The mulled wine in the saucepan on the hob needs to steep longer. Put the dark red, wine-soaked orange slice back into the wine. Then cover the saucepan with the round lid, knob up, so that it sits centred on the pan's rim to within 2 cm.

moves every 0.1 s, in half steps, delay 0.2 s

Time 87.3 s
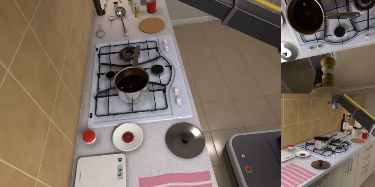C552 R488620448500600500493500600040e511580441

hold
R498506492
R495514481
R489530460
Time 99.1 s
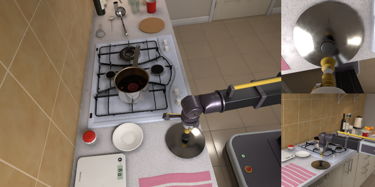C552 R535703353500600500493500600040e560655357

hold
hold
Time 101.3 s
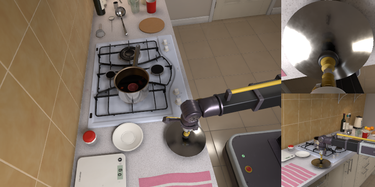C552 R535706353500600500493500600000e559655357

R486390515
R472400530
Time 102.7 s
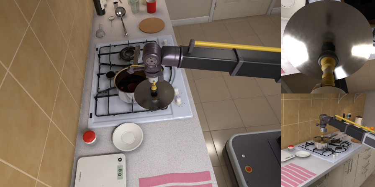C552 R498672395500600500493500600000e520627396

R427500584
R433500578
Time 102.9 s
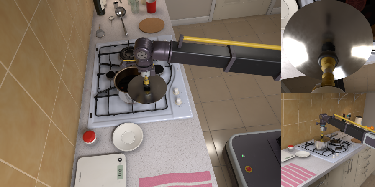C552 R490672404500600500493500600000e512627404

R441500569
R454500552
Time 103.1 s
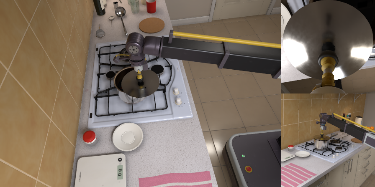C552 R482672413500600500493500600000e505627411

R469500535
R485498517
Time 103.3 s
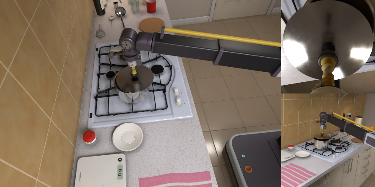C552 R476673420500600500493500600000e500628416

hold
hold
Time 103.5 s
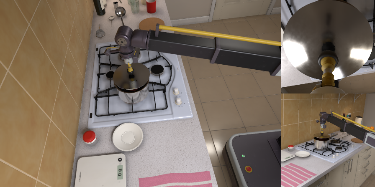C552 R474673423500600500493500600000e498628418

hold
R501514498
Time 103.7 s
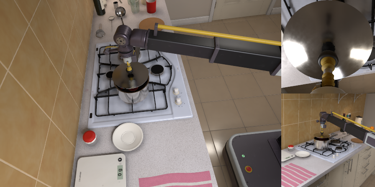C552 R473673423500600500493500600000e498627418

R500526500
R500530500
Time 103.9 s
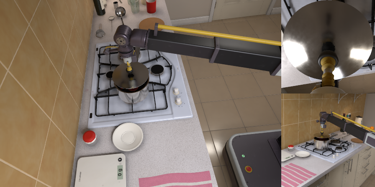C552 R473673423500600500493500600000e498628418

R500524500
R501520498
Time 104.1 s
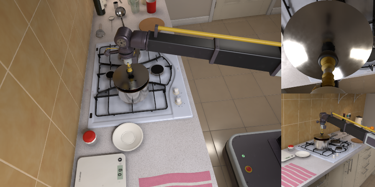C552 R473676423500600500493500600000e498631418

R500516500
R500510500
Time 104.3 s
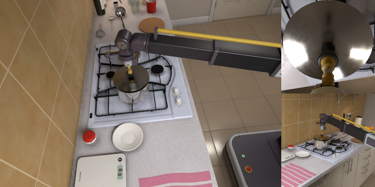C552 R473679423500600500493500600000e498633418

R500506500500500500530
hold
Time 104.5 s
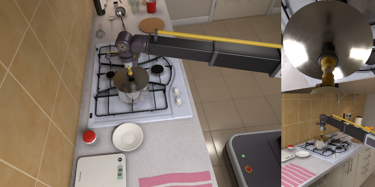C552 R473680423500600500493500600000e498634418

hold
hold
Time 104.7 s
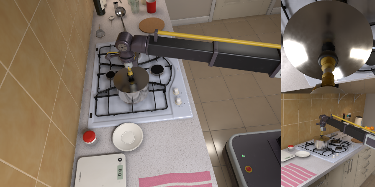C552 R473680423500600500493500600000e498635418

hold
hold
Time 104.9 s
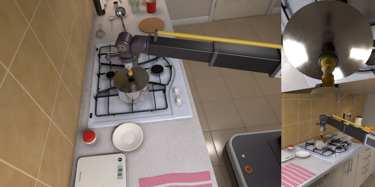C552 R473681423500600500493500600040e498635418

R500490500
R502474501
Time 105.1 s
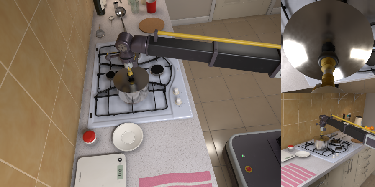C552 R473681423500600500493500600040e498635418

R504448500
R509426501
